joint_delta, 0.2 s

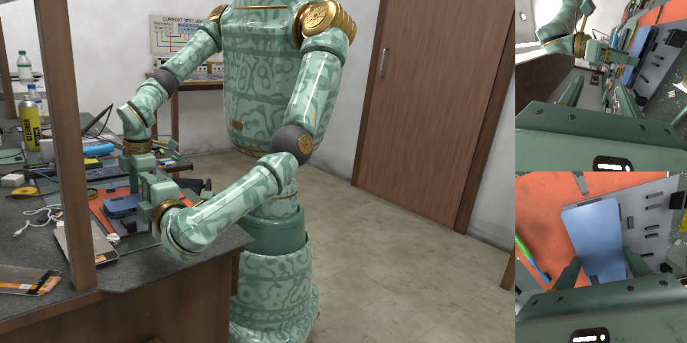R joints 58 -4 -73 63 81 -105 93, 466 49 38, 1 1 -100, -2 100 1, 77. L joints 36 20 -9 43 152 -120 23, 499 191 115, 2 -100 0, 1 0 -100, 60. Torso joints 347. Base. Camera 737 920 450, -55 -76 -35, -82 57 6

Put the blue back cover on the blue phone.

R497497499493495506500498 B500500500
